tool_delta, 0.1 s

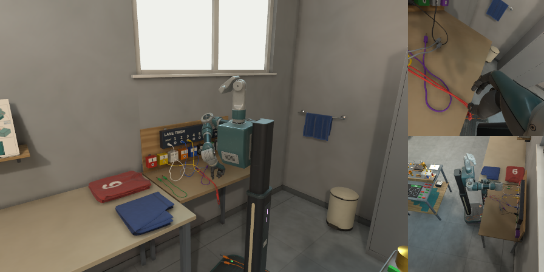R 79 689 1495, -10 99 13, 78 0 62, 29, tips 15 25 124, 24 69 125, 6 69 125, -10 40 66, -21 39 60. Base. Camera 1556, 0 26 96, 100 0 0

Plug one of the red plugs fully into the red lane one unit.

R503498501499501501499t500500500i500501501m500500500l501500499 B500500500
